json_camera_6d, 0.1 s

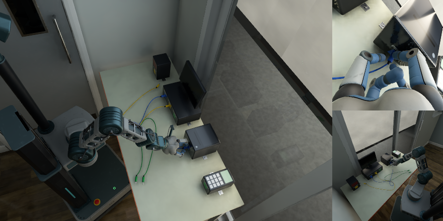R 90 215 1402, 62 24 75, 32 80 -51, 22, tips 0 -21 158, 30 0 158, 0 21 157, 24 0 98. Base. Camera 2124, 5 -56 -83
{"arm": {"position": [0.090, 0.215, 1.402], "rotation": [0.718, -0.559, -0.415, 0.321, 0.795, -0.514], "gripper": 0.022, "thumb": [0.000, -0.021, 0.158], "index": [0.030, 0.000, 0.158], "middle": [0.000, 0.021, 0.157], "ring": [0.024, 0.000, 0.098]}, "base": [0.000, 0.000, 0.000]}

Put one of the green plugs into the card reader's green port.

{"arm": {"position": [0.084, 0.213, 1.394], "rotation": [0.718, -0.559, -0.415, 0.321, 0.795, -0.514], "gripper": 0.022, "thumb": [0.000, -0.021, 0.158], "index": [0.031, 0.000, 0.157], "middle": [0.000, 0.020, 0.158], "ring": [0.023, 0.000, 0.098]}, "base": [0.000, 0.000, 0.001]}
